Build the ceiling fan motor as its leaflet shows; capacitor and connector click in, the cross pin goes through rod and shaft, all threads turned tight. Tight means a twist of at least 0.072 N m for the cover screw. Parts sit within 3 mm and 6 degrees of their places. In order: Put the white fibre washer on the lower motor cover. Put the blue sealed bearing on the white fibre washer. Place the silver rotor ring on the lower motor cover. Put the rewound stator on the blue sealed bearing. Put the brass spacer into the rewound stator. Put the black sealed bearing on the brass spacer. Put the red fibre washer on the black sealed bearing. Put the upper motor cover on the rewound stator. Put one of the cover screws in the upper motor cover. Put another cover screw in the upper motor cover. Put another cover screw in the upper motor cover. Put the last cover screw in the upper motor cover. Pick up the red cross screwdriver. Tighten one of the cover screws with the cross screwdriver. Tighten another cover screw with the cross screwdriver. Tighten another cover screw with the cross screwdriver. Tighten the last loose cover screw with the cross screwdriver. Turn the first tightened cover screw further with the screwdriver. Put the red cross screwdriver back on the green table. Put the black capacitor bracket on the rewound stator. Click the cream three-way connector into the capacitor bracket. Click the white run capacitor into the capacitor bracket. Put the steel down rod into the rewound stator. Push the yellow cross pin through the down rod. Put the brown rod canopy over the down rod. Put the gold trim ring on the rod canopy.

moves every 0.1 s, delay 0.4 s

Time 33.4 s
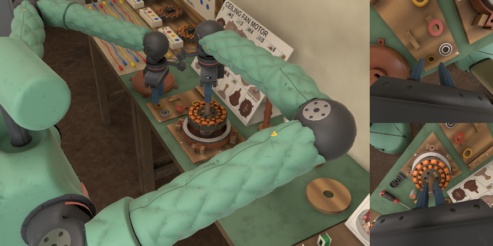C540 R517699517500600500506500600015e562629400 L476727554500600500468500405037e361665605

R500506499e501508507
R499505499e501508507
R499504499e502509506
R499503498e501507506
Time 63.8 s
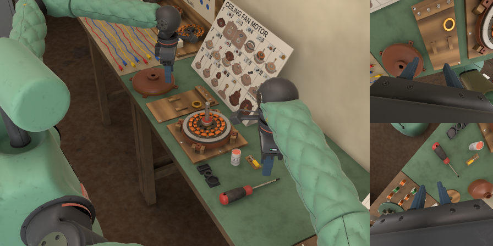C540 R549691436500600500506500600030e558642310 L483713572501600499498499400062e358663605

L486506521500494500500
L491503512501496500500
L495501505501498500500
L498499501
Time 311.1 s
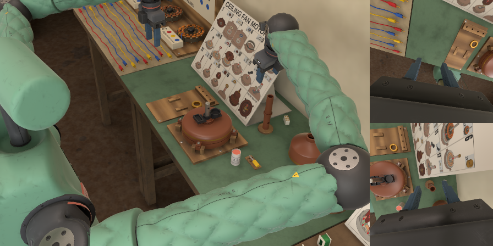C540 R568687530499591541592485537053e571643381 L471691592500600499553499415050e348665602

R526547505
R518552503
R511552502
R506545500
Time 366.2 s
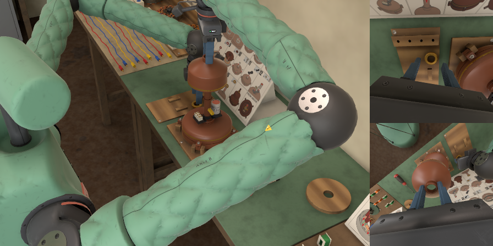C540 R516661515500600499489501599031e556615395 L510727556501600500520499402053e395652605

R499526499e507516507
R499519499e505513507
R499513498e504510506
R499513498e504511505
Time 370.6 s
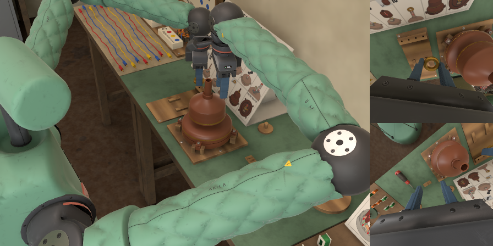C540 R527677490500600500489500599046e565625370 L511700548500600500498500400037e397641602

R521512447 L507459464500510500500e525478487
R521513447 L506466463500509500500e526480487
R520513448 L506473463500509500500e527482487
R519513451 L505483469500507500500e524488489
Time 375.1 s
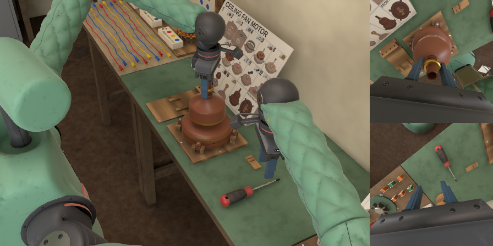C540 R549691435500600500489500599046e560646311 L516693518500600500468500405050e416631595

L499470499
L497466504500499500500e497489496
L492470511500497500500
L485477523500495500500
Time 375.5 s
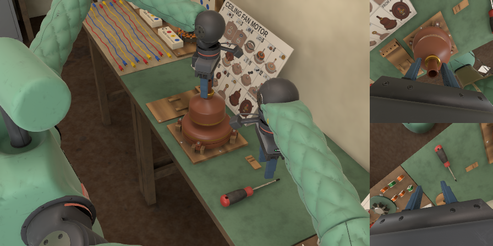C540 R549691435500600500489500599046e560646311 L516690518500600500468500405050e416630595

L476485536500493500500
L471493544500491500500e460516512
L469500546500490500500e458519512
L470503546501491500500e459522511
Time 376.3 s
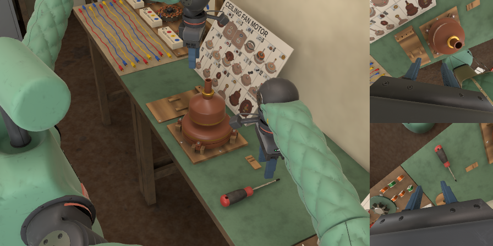C540 R549691435500600500489500599046e560646310 L503676539500600499483499401050e391635600

L471511544501491501500
L471513544501491500500
L471513545501491500500
L472512543500491500500e469524499
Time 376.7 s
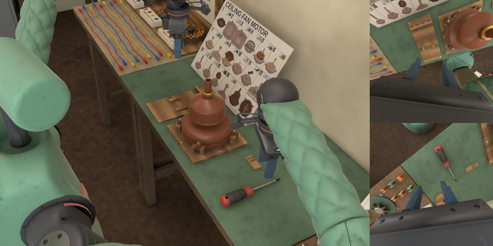C540 R549691436500600500489500599046e560646311 L491680558500600499496499400050e373646603

L474512540500491500500e473519497
L478510533501493500500e479518498
L483507525501495501500e487514499
L489503516501496501500
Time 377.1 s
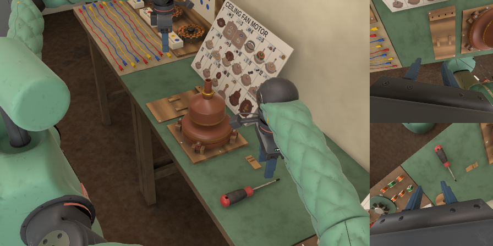C540 R549691436500600500489500599046e560646311 L480686577500600500509500400050e357659604

L494502509
L497500503500499500500
hold
hold
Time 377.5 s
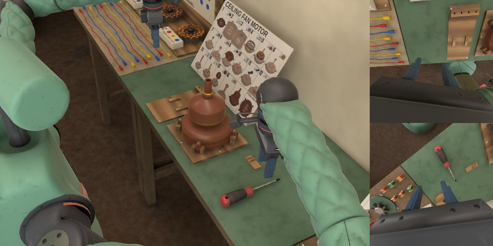C540 R549691436500600500489500599046e560646310 L472690590500600500518500402050e349665603

hold
hold
hold
L500498497
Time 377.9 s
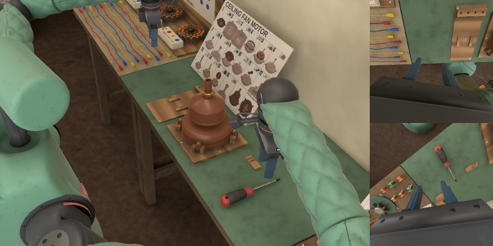C540 R549691436500600500489500599046e560646310 L471691592500600500520500402050e349666603

hold
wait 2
L500498499
hold
hold
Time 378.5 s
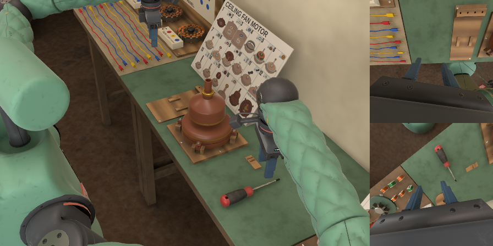C540 R549691436500600500489500599046e560646310 L471691592500600500520500402050e349666603

hold
hold
hold
hold
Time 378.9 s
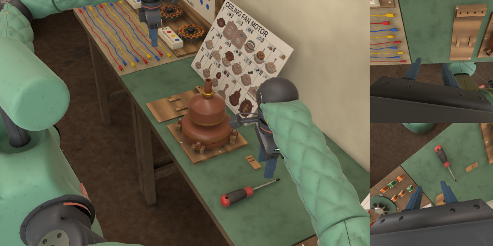C540 R549691436500600500489500599046e560646310 L471691592500600500520500402050e349665603

hold
hold
hold
hold
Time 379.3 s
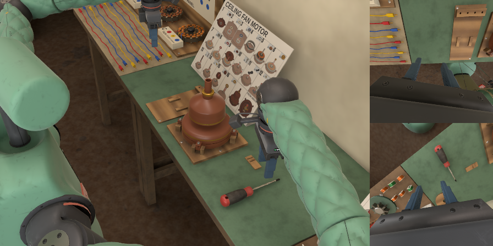C540 R549691436500600500489500599046e560646310 L471691592500600500520500402050e349665603

done
